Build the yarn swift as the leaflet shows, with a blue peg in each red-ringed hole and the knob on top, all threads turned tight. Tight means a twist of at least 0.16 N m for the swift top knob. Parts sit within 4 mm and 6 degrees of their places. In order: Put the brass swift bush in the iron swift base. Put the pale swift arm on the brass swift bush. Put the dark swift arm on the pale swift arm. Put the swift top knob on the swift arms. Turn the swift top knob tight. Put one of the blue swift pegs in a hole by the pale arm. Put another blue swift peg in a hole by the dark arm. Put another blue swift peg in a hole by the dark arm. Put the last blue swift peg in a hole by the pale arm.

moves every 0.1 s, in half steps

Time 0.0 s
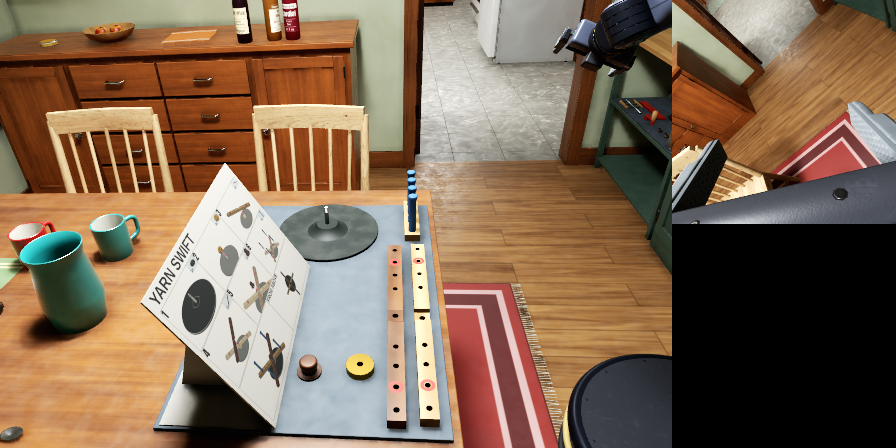C532 R624581524513550585587535466110e685506456

hold
B503500500
B510499500
B521498500
B531496500
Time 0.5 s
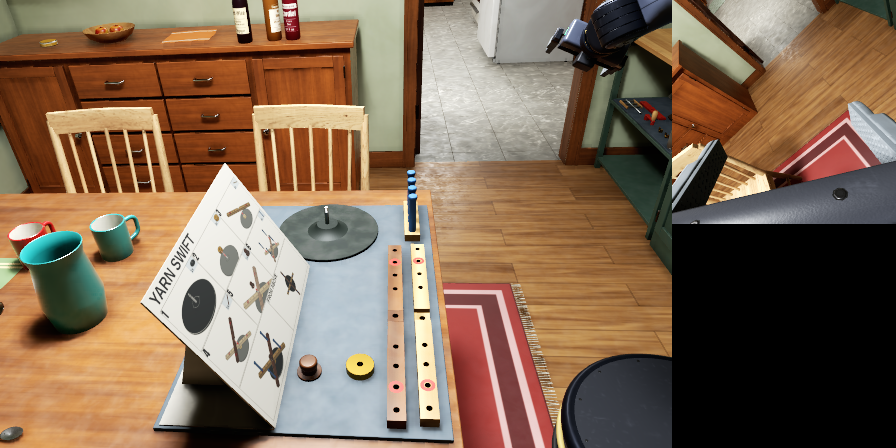C532 R618581524512550585587536466110e681506456

B540495500
B548495500
B556495501
B563494502
B566491497
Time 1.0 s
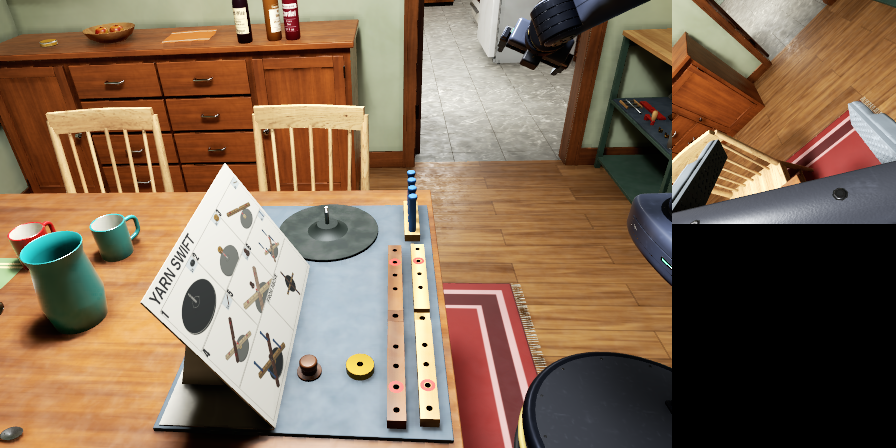C532 R591580529512551585587536466110e650506460

B568492498
B566493499
B563494500
B561494500
B555494500
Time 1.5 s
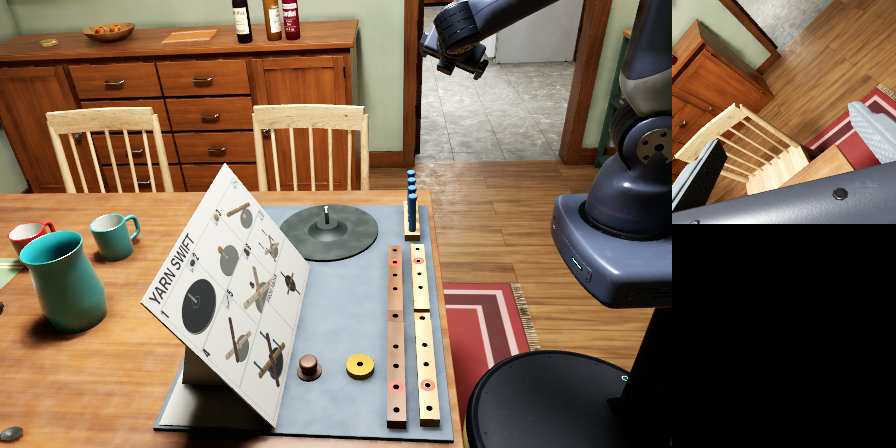C532 R553581531513550585587535466110e611507464

B549494500
B544495500
B537496500
R496502500 B527497500
B516498500
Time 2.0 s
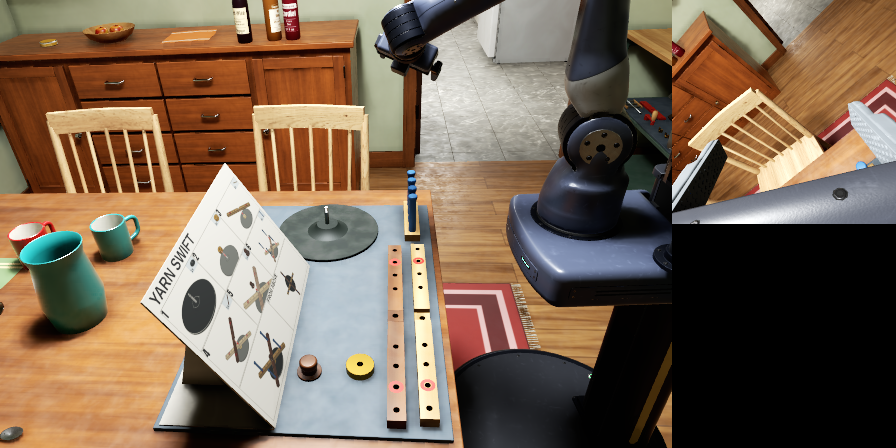C532 R533581533513550585587535466110e589507466

B506499500
hold
hold
hold
hold
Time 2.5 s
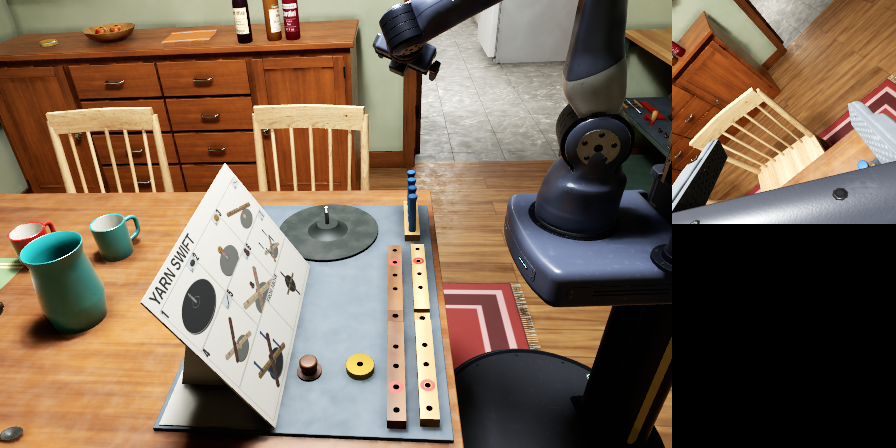C532 R533581533513550585587535466110e588507467

hold
hold
R497506502
R497510502e545500491
R497520502e547510490
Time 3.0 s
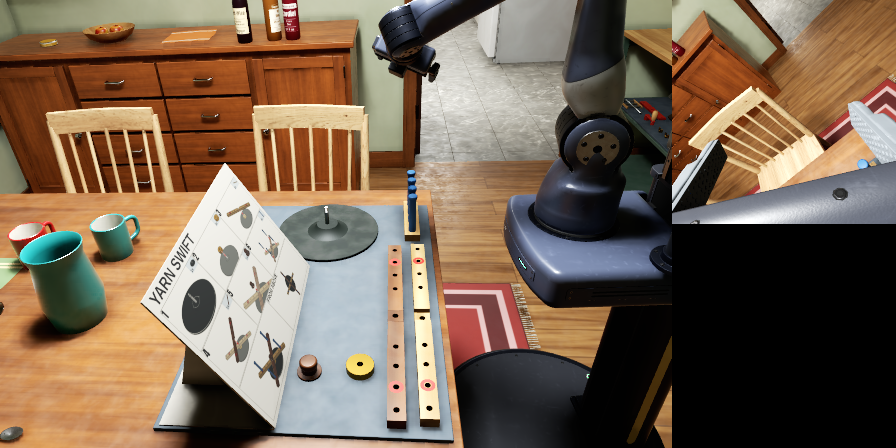C532 R533582533513550585587536466110e587507467

R497530502e547522490
R497540502e545530491
R498548504e542534493
R498552504e539536492
R495546503e543534492
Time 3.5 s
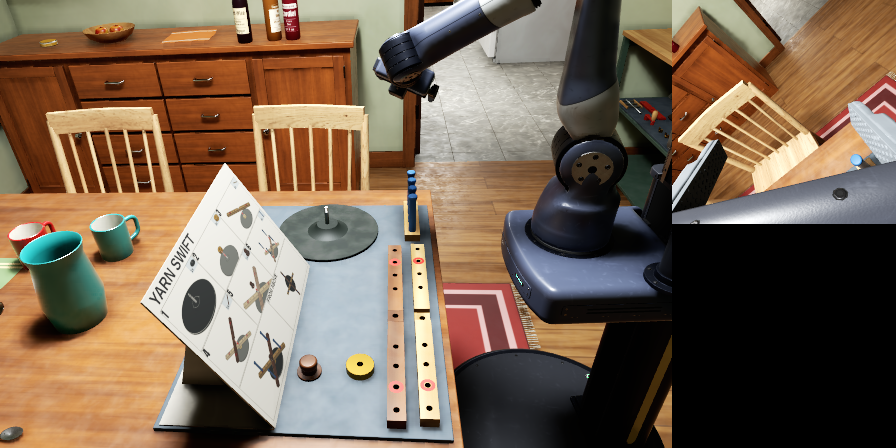C532 R533594533513550585587535466110e587517467

R497542502e545534491
R497542502e545532491
R497542502e545534491
R497542502e545536491
R497542502e545536491
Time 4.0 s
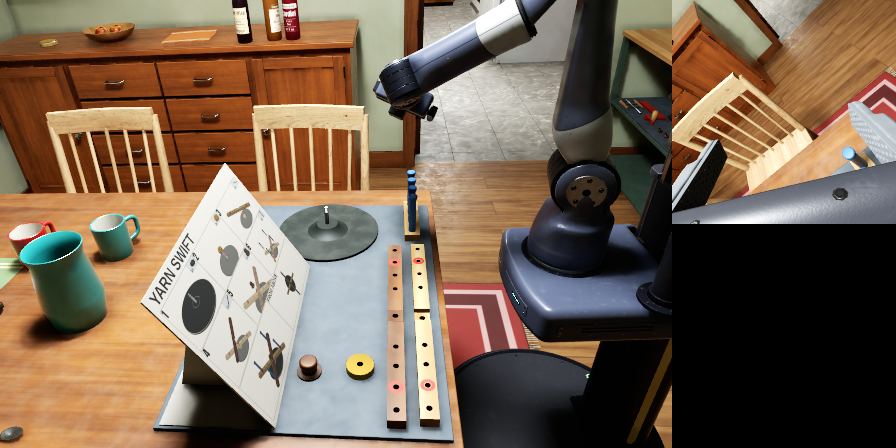C532 R533605533513550585587535466110e587528467

R498544504e543534492
R498542504e543534492
R497542502e543534492
R497544502e541534491
R497544502e541534491
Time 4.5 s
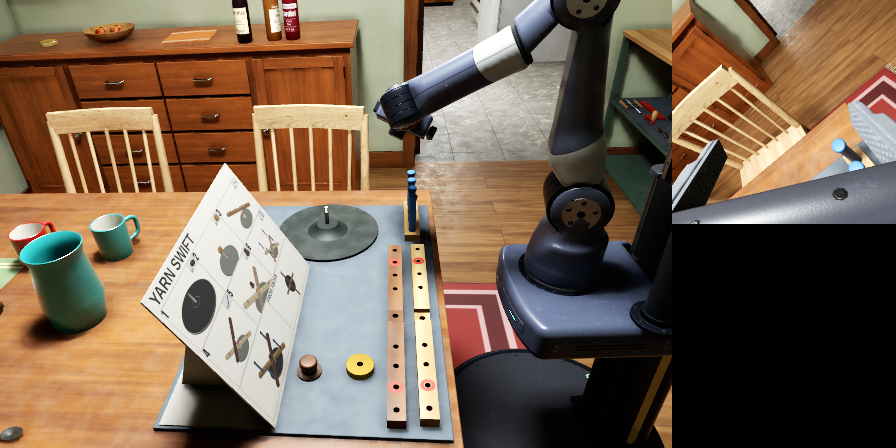C532 R533616533513550585587535466110e587539467

R497542502e542534493
R497540502e543534492
R497538502e545534491
R498532504e549534489
R498520504e547522490
